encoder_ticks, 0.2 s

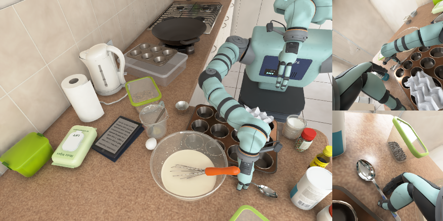R joints 100 37 -73 59 105 -93 76, 674 -107 917, -28 3 -96, 96 -7 -29, 22, tips 13 22 105, 18 56 105, 3 56 105. L joints 159 41 -93 102 137 -95 120, 401 -59 1162, 0 0 -100, -100 0 0, 81, tips 13 10 103, 18 -89 104, 3 -90 105. Torso joints 169. Camera 1049 -188 1589, -65 -30 -70, -35 93 -9
3190,2471,1215,2718,3242,994,2918,22,13,22,105,18,56,105,3,56,105,3853,2509,988,3209,3610,964,3416,81,13,10,103,18,-89,104,3,-90,105,169

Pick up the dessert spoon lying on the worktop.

3208,2429,1211,2618,3313,923,2952,22,13,23,104,18,56,105,4,56,105,3853,2509,988,3209,3610,964,3416,81,13,10,103,18,-89,104,3,-90,105,169
